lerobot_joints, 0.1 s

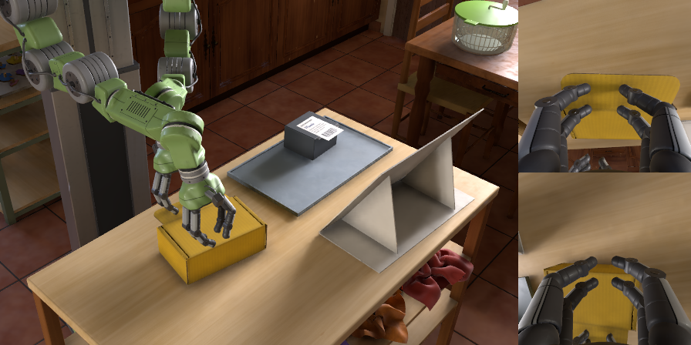R joints -12 22 66 7 35 -97 130, 668 -51 134, 23 14 -96, 4 -99 -14, 20, tips 18 -18 146, 18 18 146, -18 18 147, -18 -18 147. L joints -34 -12 57 67 33 -122 -16, 486 -31 92, 28 0 -96, 0 100 0, 40, tips 18 28 146, 18 -28 147, -18 -28 147, -18 28 147. Torso joints 744. Base. Camera 1579 -599 1068, -66 48 -59, 57 82 3
{"right_j1.pos": -11.9, "right_j2.pos": 22.4, "right_j3.pos": 66.0, "right_j4.pos": 6.9, "right_j5.pos": 34.7, "right_j6.pos": -96.8, "right_j7.pos": 129.9, "right_grip.pos": 16, "right_thumb_x.pos": 18.4, "right_thumb_y.pos": -17.7, "right_thumb_z.pos": 146.2, "right_index_x.pos": 18.4, "right_index_y.pos": 17.9, "right_index_z.pos": 146.3, "right_middle_x.pos": -18.4, "right_middle_y.pos": 18.0, "right_middle_z.pos": 146.7, "right_ring_x.pos": -18.4, "right_ring_y.pos": -18.0, "right_ring_z.pos": 146.7, "left_j1.pos": -34.2, "left_j2.pos": -12.2, "left_j3.pos": 57.1, "left_j4.pos": 67.5, "left_j5.pos": 33.4, "left_j6.pos": -122.5, "left_j7.pos": -15.7, "left_grip.pos": 32, "left_thumb_x.pos": 18.2, "left_thumb_y.pos": 27.9, "left_thumb_z.pos": 146.2, "left_index_x.pos": 18.4, "left_index_y.pos": -28.2, "left_index_z.pos": 146.6, "left_middle_x.pos": -18.4, "left_middle_y.pos": -27.6, "left_middle_z.pos": 146.7, "left_ring_x.pos": -18.4, "left_ring_y.pos": 27.7, "left_ring_z.pos": 146.5, "t1.pos": 743.5, "forward.pos": 0.0, "left.pos": 0.0, "turn_left.pos": 0.0}

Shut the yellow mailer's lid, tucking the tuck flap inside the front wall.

{"right_j1.pos": -11.9, "right_j2.pos": 22.0, "right_j3.pos": 65.3, "right_j4.pos": 7.1, "right_j5.pos": 34.3, "right_j6.pos": -95.8, "right_j7.pos": 129.4, "right_grip.pos": 16, "right_thumb_x.pos": 18.4, "right_thumb_y.pos": -17.9, "right_thumb_z.pos": 146.3, "right_index_x.pos": 18.4, "right_index_y.pos": 17.3, "right_index_z.pos": 146.3, "right_middle_x.pos": -18.4, "right_middle_y.pos": 18.3, "right_middle_z.pos": 146.8, "right_ring_x.pos": -18.4, "right_ring_y.pos": -18.3, "right_ring_z.pos": 146.8, "left_j1.pos": -34.3, "left_j2.pos": -12.1, "left_j3.pos": 56.9, "left_j4.pos": 67.4, "left_j5.pos": 33.1, "left_j6.pos": -122.4, "left_j7.pos": -15.9, "left_grip.pos": 32, "left_thumb_x.pos": 18.2, "left_thumb_y.pos": 27.9, "left_thumb_z.pos": 146.1, "left_index_x.pos": 18.4, "left_index_y.pos": -28.1, "left_index_z.pos": 146.9, "left_middle_x.pos": -18.4, "left_middle_y.pos": -27.7, "left_middle_z.pos": 146.6, "left_ring_x.pos": -18.4, "left_ring_y.pos": 27.9, "left_ring_z.pos": 146.5, "t1.pos": 743.4, "forward.pos": 0.1, "left.pos": 0.0, "turn_left.pos": 0.0}
